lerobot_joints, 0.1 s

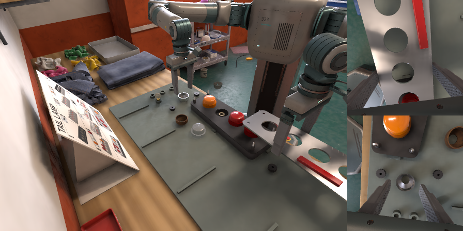R joints 102 41 -98 105 98 -88 -11, 593 -214 71, 0 0 -100, 96 -27 0, 68. L joints 94 37 -83 81 -88 100 -64, 695 263 106, 0 0 -100, 95 -31 0, 122. Torso joints 580. Base. Camera 1211 284 546, -58 -53 -62, -64 77 -7
{"right_j1.pos": 101.7, "right_j2.pos": 41.4, "right_j3.pos": -97.5, "right_j4.pos": 105.2, "right_j5.pos": 98.2, "right_j6.pos": -88.0, "right_j7.pos": -11.2, "right_grip.pos": 53, "left_j1.pos": 94.2, "left_j2.pos": 37.0, "left_j3.pos": -82.5, "left_j4.pos": 81.1, "left_j5.pos": -88.4, "left_j6.pos": 100.2, "left_j7.pos": -63.6, "left_grip.pos": 96, "t1.pos": 579.7, "forward.pos": 0.0, "left.pos": 0.0, "turn_left.pos": 0.0}

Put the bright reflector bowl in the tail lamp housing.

{"right_j1.pos": 101.3, "right_j2.pos": 41.4, "right_j3.pos": -97.7, "right_j4.pos": 105.3, "right_j5.pos": 97.9, "right_j6.pos": -87.7, "right_j7.pos": -11.2, "right_grip.pos": 53, "left_j1.pos": 94.3, "left_j2.pos": 36.9, "left_j3.pos": -82.6, "left_j4.pos": 81.2, "left_j5.pos": -88.5, "left_j6.pos": 100.3, "left_j7.pos": -63.5, "left_grip.pos": 88, "t1.pos": 579.7, "forward.pos": 0.0, "left.pos": 0.0, "turn_left.pos": 0.0}
